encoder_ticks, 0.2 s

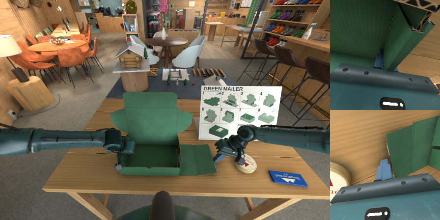R joints 78 56 -114 91 105 -45 26, 439 -255 15, 1 37 -93, 4 93 37, 0. L joints 76 41 -111 101 49 -57 76, 483 185 22, 36 1 -93, 3 100 2, 10. Torso joints 449. Base. Head -1 39. Camera 113 -2 588, 78 -1 -63, -2 -100 0
2933,2680,753,3082,3239,1540,2349,0,2913,2517,783,3200,2602,1402,2915,10,449,0,0,2048,2038,2492

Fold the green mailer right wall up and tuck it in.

2916,2673,768,3078,3261,1555,2330,0,2900,2504,775,3187,2572,1396,2934,8,448,0,0,2048,2038,2492
